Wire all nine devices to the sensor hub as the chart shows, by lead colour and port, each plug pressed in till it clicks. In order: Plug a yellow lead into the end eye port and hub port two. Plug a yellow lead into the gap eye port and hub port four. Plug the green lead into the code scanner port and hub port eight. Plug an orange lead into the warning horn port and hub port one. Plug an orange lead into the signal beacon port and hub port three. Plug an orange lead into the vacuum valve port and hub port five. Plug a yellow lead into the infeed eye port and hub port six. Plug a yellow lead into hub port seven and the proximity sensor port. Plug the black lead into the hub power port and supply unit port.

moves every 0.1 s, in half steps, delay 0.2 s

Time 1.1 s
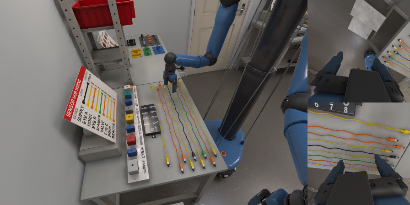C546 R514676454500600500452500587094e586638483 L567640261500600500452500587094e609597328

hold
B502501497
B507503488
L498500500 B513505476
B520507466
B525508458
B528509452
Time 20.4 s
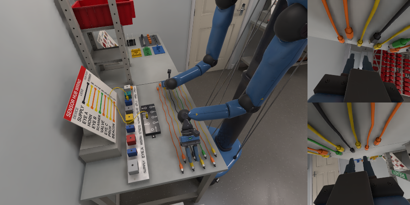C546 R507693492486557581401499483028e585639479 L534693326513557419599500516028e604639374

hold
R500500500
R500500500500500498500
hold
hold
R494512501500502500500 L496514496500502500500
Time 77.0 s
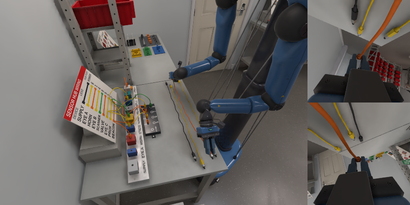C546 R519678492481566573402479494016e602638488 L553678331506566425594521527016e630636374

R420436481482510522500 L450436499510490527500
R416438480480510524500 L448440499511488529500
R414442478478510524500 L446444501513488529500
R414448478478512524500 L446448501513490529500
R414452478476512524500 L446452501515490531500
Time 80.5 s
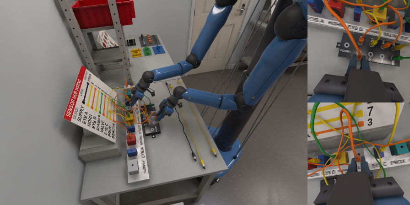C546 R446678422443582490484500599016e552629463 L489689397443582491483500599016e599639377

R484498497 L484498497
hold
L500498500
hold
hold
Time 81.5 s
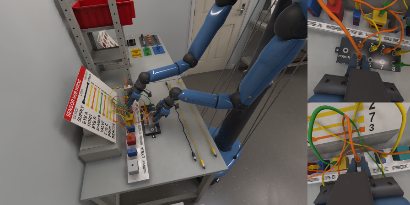C546 R441679421443582490483500599016e547626461 L484690396443582491483500599016e594638378

R500514500 L502512500
R500516500 L500516500
R500520500 L500520500500500498500
R500526500 L500524500
R500528500 L500526500
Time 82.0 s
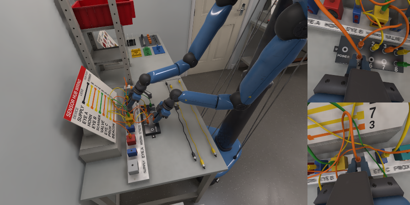C546 R441682422443581490483500599016e546626461 L485693396443581491483500599016e594638378

R500530500 L500530500
R500530500
R500520500
R500512500 L500512500
R500502500 L500502500
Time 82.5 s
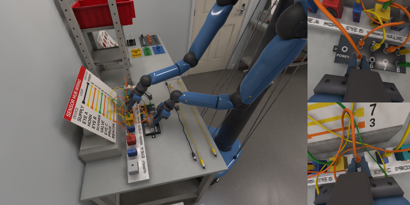C546 R441684421441580490484500599016e546626461 L485695396442581490483500599016e594638378

L502500500
R502500500
hold
hold
R502500502500500500512 L502500500500500498512
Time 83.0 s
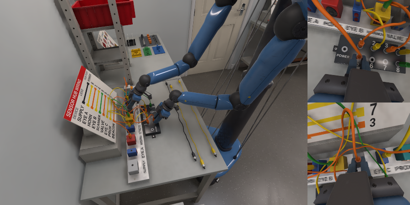C546 R441684421443582490483500599016e546626461 L484695396443582491483500599016e594638378

hold
hold
L502500500500500500500
R500500500
hold
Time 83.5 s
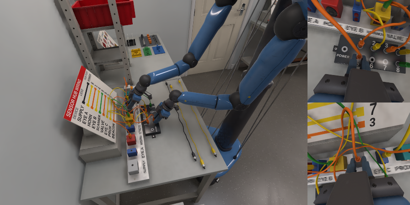C546 R441684422443582490483500599027e547626461 L484695396443582491483500599020e594638378

R502494500 L500494502
R504486500 L502486502
R508472501 L508472501
R512456501 L512454501
R514442503502498500500 L514436503
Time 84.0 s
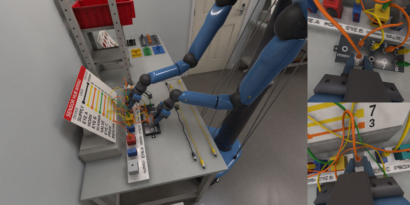C546 R442682422443582490484500599028e547626461 L485693396443582491483500599028e594638378

R516432503504498500500 L516422503498502498500
R516434505510492499500 L516418501492508497500
R517444509518484498500 L516422497483516493500
R519456514526478498500 L517430490477522490500
R524462520528478497500 L520438482473522488500
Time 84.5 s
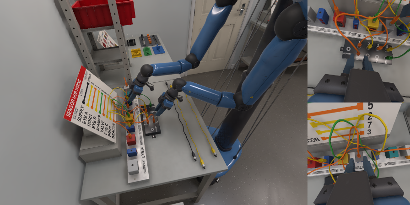C546 R446665423444582492478495598028e550628462 L490673396444582490488504599028e597639377

R533468529528480497500 L528446473473522486500
R544476538530480495500 L537454465473520486500
R553482549532480495500 L544464454473520486500
R562484559532482493500 L551474443472518484500
R570490566531484491500 L554484435472516482500
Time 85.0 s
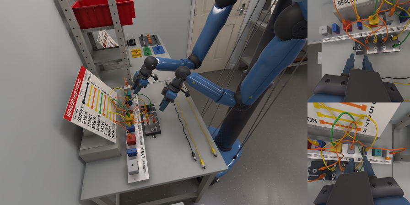C546 R455656431447585503459471586028e554630463 L497658389451585480511529595028e596638378

R575496570531484491500 L558492430474516480500
R575502574531484489500 L560496428474516478500
R577506575531486487500 L562502428474514476500
R577508573531486485500 L560508430474514476500
R575512570531488483500 L558512432476514476500
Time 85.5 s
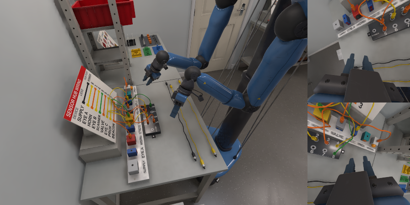C546 R475655450452585520443452566028e567636470 L513655371462586466532547582028e605639375

R572516566531488483500 L557516437478512474500
R570520562530488481500 L555518439478512474500
R566524558528488481500 L551520443480514474500
R561526557528488479500 L547524448479512472500
R557526551528488479500 L544526452479512472500
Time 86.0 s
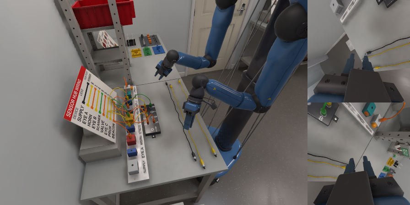C546 R495659468462584538427447543028e583639478 L529659354477585452555552566028e615639373

R552530547526488480500 L540528454481512472500
R548532544526488478500 L536532459483512471500
R544532540526488478500 L535532461483514471500
R539534537524486478500 L531534465483514471500
R535538533524486476500 L527536467483512469500
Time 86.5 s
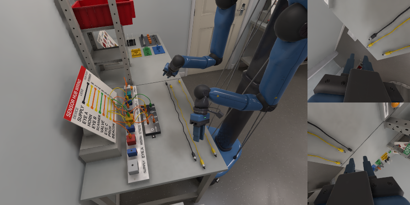C546 R510667481472578555413455521028e595639484 L540667341493579439575544549028e622638374

R529538530524488476500 L521538470485514469500
R523540528524486476500 L518540472485514471500
R516542525522486476500 L516542476485514471500
R514544521522486476500 L510544481487514471500
R510544517522486476500 L509544483489514471500
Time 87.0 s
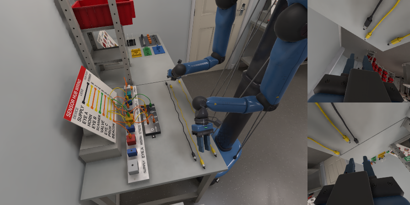C546 R518678490481569570404474499028e600638486 L547678332506569428591526532028e624637374

R505546514520486476500 L505544486489514471500
R501544510516488480500 L503542490490512475500
R501538506513490485500 L501538494492510481500
R500532502507492489500 L502534496497508488500
R500528500 L500528498
